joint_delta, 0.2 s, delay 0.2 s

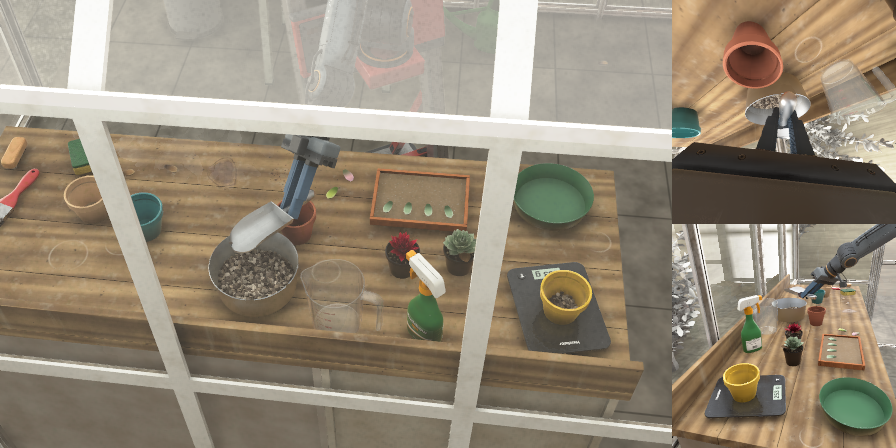R joints 37 13 112 -42 15 76, 577 -456 150, 43 -56 -71, 90 34 29, 17. Torso joints 567. Camera 1729 -769 1522, -60 22 -77, 38 92 -4

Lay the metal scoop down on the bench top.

R564535447741494154483
